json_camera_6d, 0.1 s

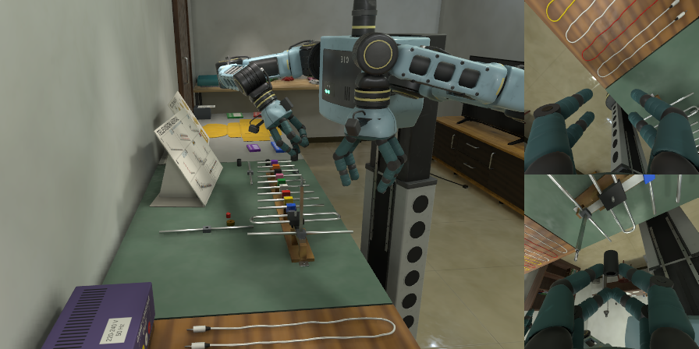R 98 -73 1130, 59 81 0, 42 -31 86, 14, tips 19 -16 130, 19 15 130, -19 6 127, -19 -6 127. L 192 8 779, 3 94 33, -82 -16 55, 50, tips 19 33 131, 19 -33 131, -19 -33 131, -19 33 131. Base. Camera 579, -1 -94 -33
{"right": {"position": [0.098, -0.073, 1.130], "rotation": [-0.690, 0.507, 0.518, 0.417, -0.307, 0.856], "gripper": 0.014, "thumb": [0.019, -0.016, 0.130], "index": [0.019, 0.015, 0.130], "middle": [-0.019, 0.006, 0.127], "ring": [-0.019, -0.006, 0.127]}, "left": {"position": [0.192, 0.008, 0.779], "rotation": [-0.571, 0.286, -0.770, -0.820, -0.161, 0.548], "gripper": 0.050, "thumb": [0.019, 0.033, 0.131], "index": [0.019, -0.033, 0.131], "middle": [-0.019, -0.033, 0.131], "ring": [-0.019, 0.033, 0.131]}, "base": [0.000, 0.000, 0.000]}

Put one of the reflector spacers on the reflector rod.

{"right": {"position": [0.109, -0.054, 1.064], "rotation": [-0.685, 0.512, 0.518, 0.423, -0.299, 0.855], "gripper": 0.000, "thumb": [0.019, -0.005, 0.127], "index": [0.019, -0.001, 0.123], "middle": [-0.019, -0.001, 0.124], "ring": [-0.019, 0.001, 0.124]}, "left": {"position": [0.192, 0.009, 0.779], "rotation": [-0.571, 0.285, -0.770, -0.821, -0.162, 0.548], "gripper": 0.050, "thumb": [0.019, 0.034, 0.131], "index": [0.019, -0.033, 0.131], "middle": [-0.019, -0.032, 0.131], "ring": [-0.019, 0.032, 0.131]}, "base": [0.000, 0.000, 0.000]}
